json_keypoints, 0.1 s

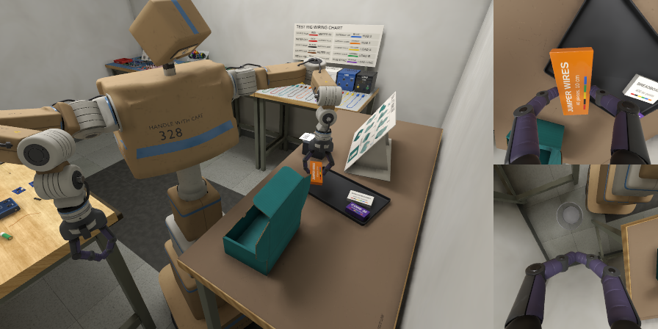R 309 -362 176, 0 0 -100, 0 100 0, 0, tips 0 -6 142, 0 4 143. L 304 431 93, 4 -10 -99, 71 70 -5, 44, tips 0 29 146, 0 -32 146. Base. Camera 883 -277 719, -70 45 -55, 56 83 -5
{"right": {"points": [308.7, -362.7, 296.4, 309.1, -372.4, 176.3, 309.1, -352.4, 176.4], "thumb": [0.0, -5.8, 141.7], "index": [0.0, 4.0, 143.0]}, "left": {"points": [299.4, 443.3, 212.7, 326.6, 453.6, 91.9, 281.0, 408.5, 94.9], "thumb": [0.0, 28.5, 146.1], "index": [0.0, -32.4, 146.4]}, "base": [0.0, 0.0, 0.000]}

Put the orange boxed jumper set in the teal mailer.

{"right": {"points": [308.6, -363.0, 296.3, 309.1, -372.6, 176.3, 309.1, -352.6, 176.4], "thumb": [0.0, 1.1, 137.7], "index": [0.0, -8.5, 136.0]}, "left": {"points": [295.7, 414.8, 214.5, 309.8, 428.3, 93.5, 284.5, 385.5, 96.0], "thumb": [0.0, 18.3, 143.7], "index": [0.0, -17.3, 143.3]}, "base": [0.0, 0.0, -0.001]}
